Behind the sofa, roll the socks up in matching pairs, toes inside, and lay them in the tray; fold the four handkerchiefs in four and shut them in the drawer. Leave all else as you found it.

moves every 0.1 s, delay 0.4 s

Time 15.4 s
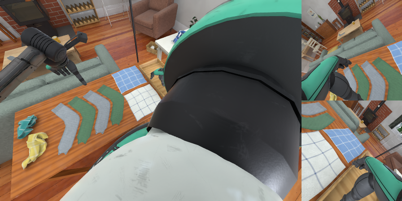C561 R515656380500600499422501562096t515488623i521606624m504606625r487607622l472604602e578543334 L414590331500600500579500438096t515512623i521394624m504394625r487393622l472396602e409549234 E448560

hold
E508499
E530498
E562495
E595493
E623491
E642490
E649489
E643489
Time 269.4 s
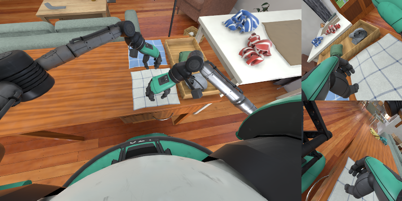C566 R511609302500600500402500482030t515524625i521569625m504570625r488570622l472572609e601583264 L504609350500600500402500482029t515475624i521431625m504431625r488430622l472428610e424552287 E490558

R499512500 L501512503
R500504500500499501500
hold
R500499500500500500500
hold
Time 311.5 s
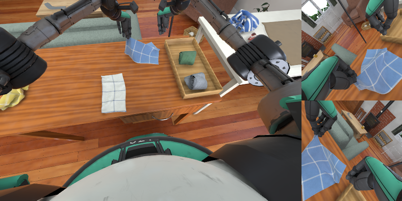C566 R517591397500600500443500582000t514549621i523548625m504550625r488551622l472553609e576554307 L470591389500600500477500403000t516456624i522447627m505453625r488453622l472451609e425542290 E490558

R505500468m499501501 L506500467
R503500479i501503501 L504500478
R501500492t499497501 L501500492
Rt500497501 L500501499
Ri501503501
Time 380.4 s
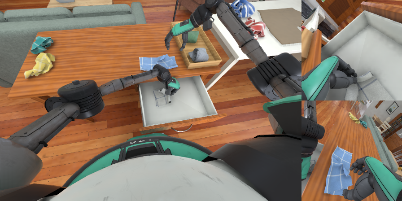C566 R535598374500600500401500517056t515511625i521582625m504582625r488583622l472585609e592559297 L535646330489599498402489482000t516459626i523446627m504449626r488455620l473451609e453570282 E490558

hold
L501500500500500499500
L502502501
L504503501500500498500
L504504500
L504504500500500498500
L504504501
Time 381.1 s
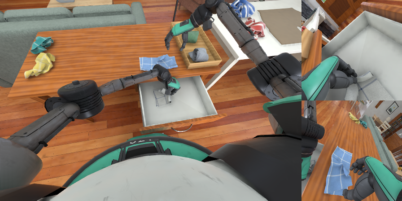C566 R535598374500600500401500517056t515511625i521582625m504582625r488583622l472585609e592559297 L536647331490600498402490482000t516459626i523446627m504449626r488455620l473451609e453571282 E490558

L504503501501500498500
L504503500501500498500
L504503500501500498500
L504503500500500498500
L503504501500500498500
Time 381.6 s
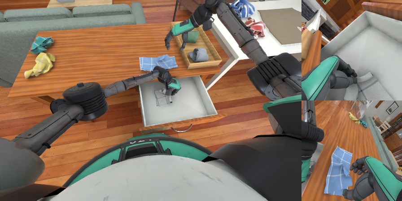C566 R535598374500600500401500517056t515511625i521582625m504582625r488583622l472585609e592559297 L538649331493600498402493482000t516459626i523446627m504449626r488455620l473451609e455572280 E490558

L504504501
L504504501501500498500
L504504500
L503504500501499498500
L504503500500500498500
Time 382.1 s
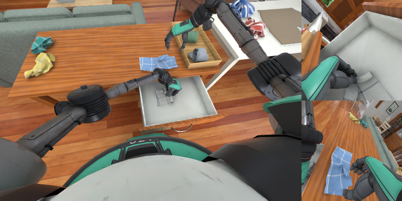C566 R535598374500600500401500517056t515511625i521582625m504582625r488583622l472585609e592559297 L540651331497600499402497482000t516459626i523446627m504449626r488455620l473451609e457573279 E490558

L504504501500500498500
L504504501501500498500
L503503501501500498500
hold
hold
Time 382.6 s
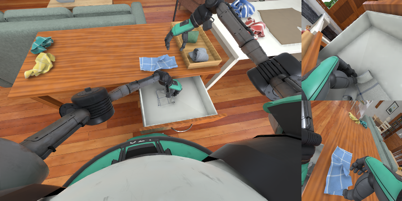C566 R535598374500600500401500517056t515511625i521582625m504582625r488583622l472585609e592559297 L542653332500600500402500482000t516459626i523446627m504449626r488455620l473451609e460574278 E490558

hold
L501500500t501478491i497513495m501506497r500498501l499499500
L503500500500500499500t500490495i498504497m500498498r499491501l499495500
L504500500t499507498i499491500m500490499r499483502l498486501
L504500500500500498500t499514499i500488500m500485500r500480502l499483500
L503499500t499516499i500487499m500486500r500488500l500486500
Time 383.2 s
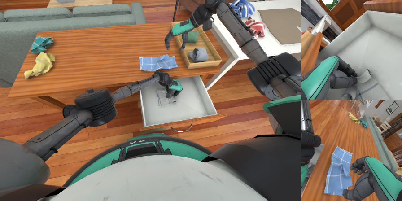C566 R535598374500600500401500517056t515511625i521582625m504582625r488583622l472585609e592559297 L543654332502600500402502482000t516459626i523446627m504449626r488455620l473451609e462574277 E490558

L502499501t500510500i500494499m500492500r500494499l501493499
L502498501501500499500t500503500m500498500l501497499
L502499500501500498500
L502499500
L502498500500500499500
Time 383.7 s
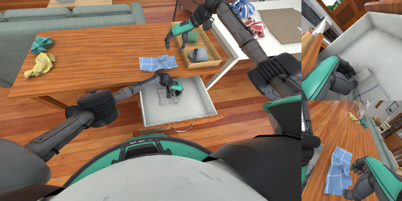C566 R535598374500600500401500517056t515511625i521582625m504582625r488583622l472585609e592559297 L545654332504600500402504482019t515470624i521435626m504436625r487435622l471435610e464575276 E490558

L502497500500500499500
L502497500500500499500
L501498500500500498500
L501497499
hold
